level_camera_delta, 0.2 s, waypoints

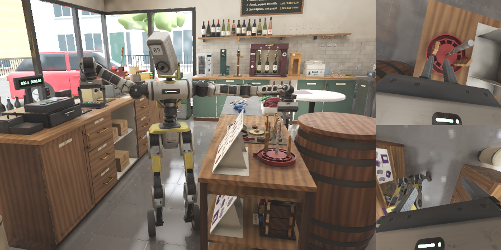R -525 270 1416, 0 100 0, -98 0 -18, 110. L 575 428 1471, -10 86 -51, -98 0 20, 24. Base. Camera 645, -1 28 96, 100 2 0

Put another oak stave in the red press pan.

R500500500 L500487562500500500501 B500500500
